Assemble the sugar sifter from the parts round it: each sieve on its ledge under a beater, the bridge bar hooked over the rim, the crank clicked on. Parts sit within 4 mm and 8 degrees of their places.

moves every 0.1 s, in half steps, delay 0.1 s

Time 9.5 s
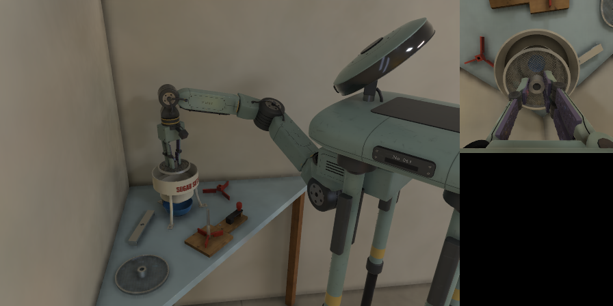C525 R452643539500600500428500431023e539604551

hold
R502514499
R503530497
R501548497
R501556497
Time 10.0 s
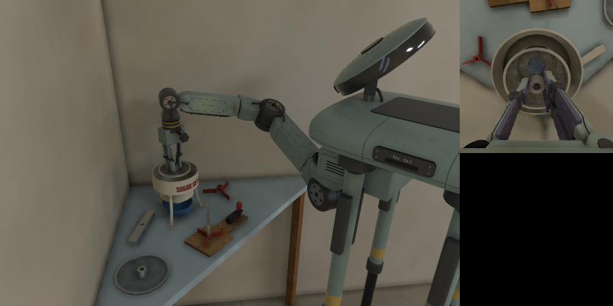C525 R452647539500600500428500431023e539605552

R502554499
R502542499
R500528500
R500520500
R500518500
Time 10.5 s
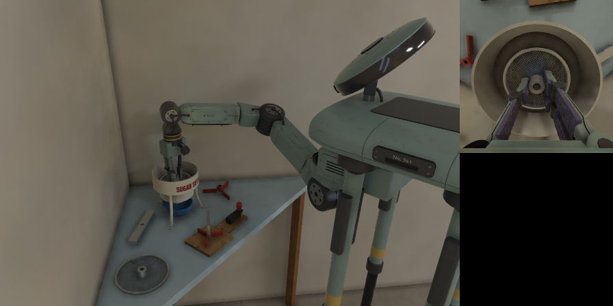C525 R452659539500600500428500431023e540611555

R500520500
R500526500
R500534500
R500540500
R500536500
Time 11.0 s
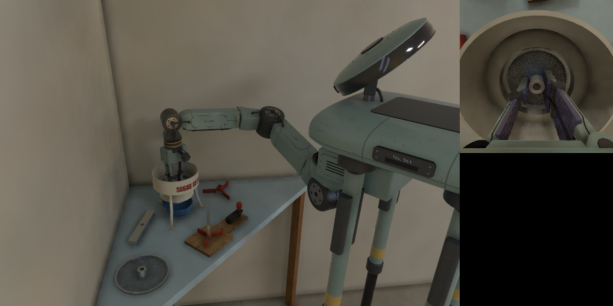C525 R452666539500600500428500431023e540613556

R500528500
R500516500
hold
R500502500
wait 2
R500502500500500500521
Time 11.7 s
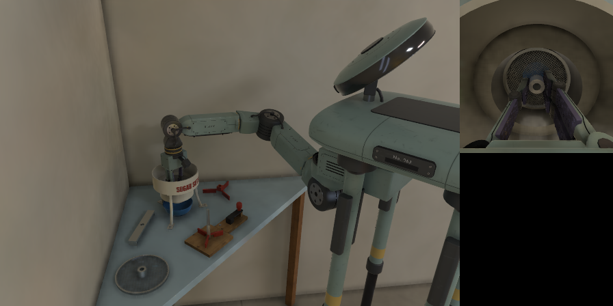C525 R452671539500600500428500431023e540616557

hold
hold
hold
hold
hold
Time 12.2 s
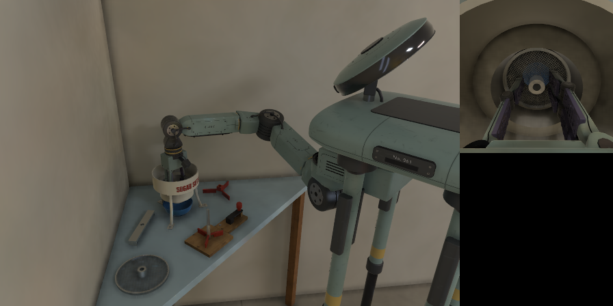C525 R452671539500600500428500431045e540616557

hold
hold
R500484500
R500464500
R500434500
R502410499
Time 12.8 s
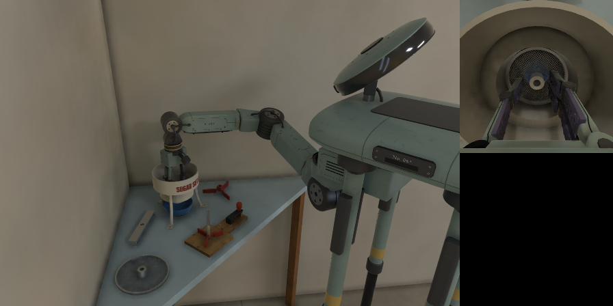C525 R452666539500600500428500431045e540615557

R503396497
R509402485
R527438456500498500500e517458489
R547474426500496500500
R561494407500494500500
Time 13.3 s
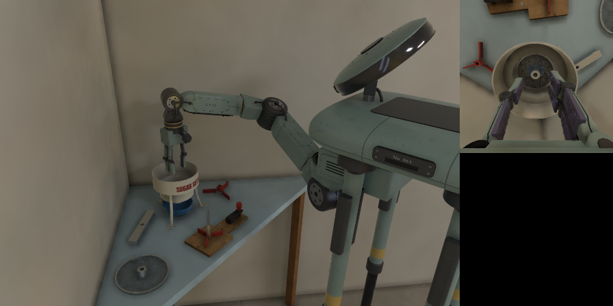C525 R456645533500600500428500430045e541604553

R562502404499492498500
R561508407499492498500e517502508
R562512404499492498500e505520513
R561518407499494498500e502518510
R560524410499494498500
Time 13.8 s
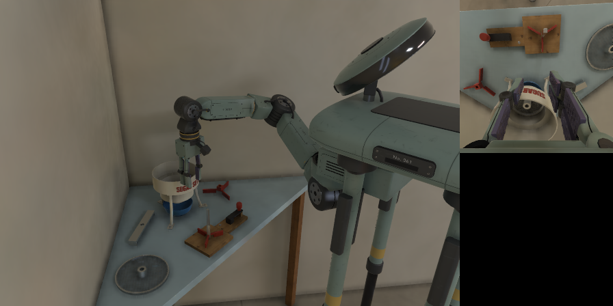C525 R472646509499600501433500426045e548602555

R552536422
R540546440497498499500
R522546465
R509540485
R503524497
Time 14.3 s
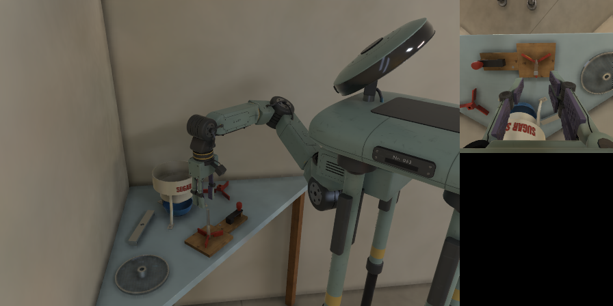C525 R482655494500600501435500424045e547604556

hold
hold
hold
R500514500500498500500
R501530502
R501544502500498500500
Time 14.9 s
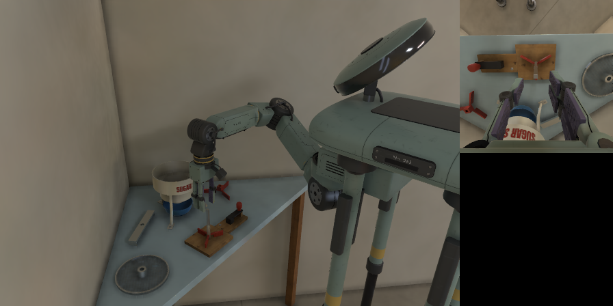C525 R483658494500600500435500424045e547606556

R500548500
R502546499
R502534499
R500522500
R500514500
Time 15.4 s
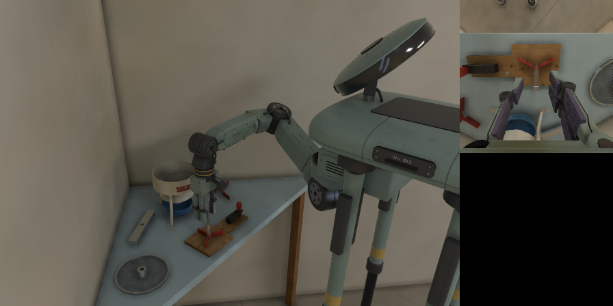C525 R483669494500600500436500423045e546610558

R500508500
hold
hold
R500500500500500500460
R500500500500500500460
R500500500500500500460
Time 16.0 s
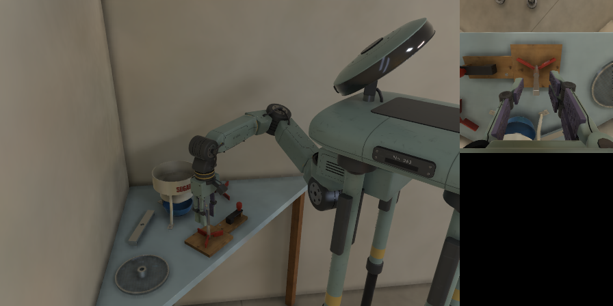C525 R483671494500600500436500423045e546611558

R500500500500500500460
hold
hold
hold
hold
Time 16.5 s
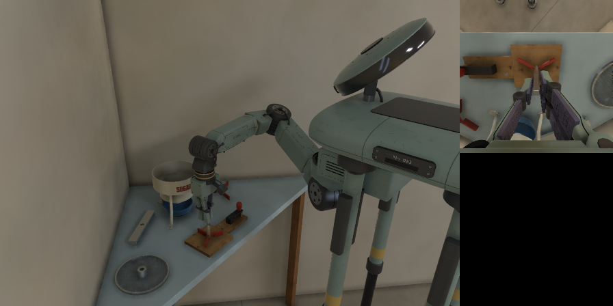C525 R483671494500600500436500423009e546611558

hold
hold
hold
hold
hold
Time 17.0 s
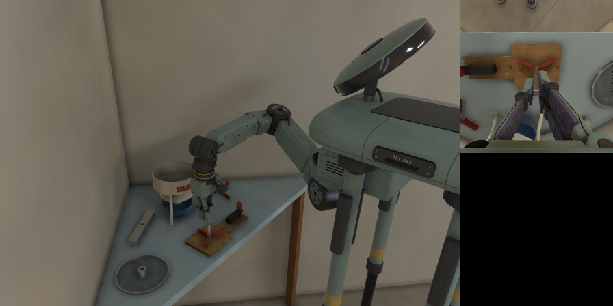C525 R483671494500600500436500423008e546611558

hold
R500490500
R500480500
R500464500
R500452500
R500454500
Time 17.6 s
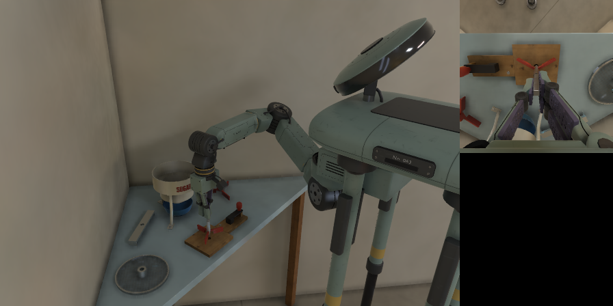C525 R483665494500600500436500423008e547609558

R500464500
R500480500
hold
hold
hold
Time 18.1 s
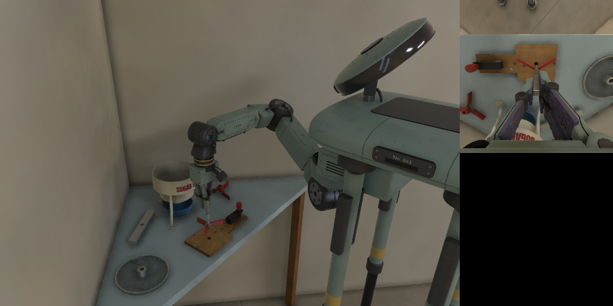C525 R483660494500600500436500423008e547607557

R497486503
R495468509
R491440515
R485418521e507466486
R482406525
R478400531
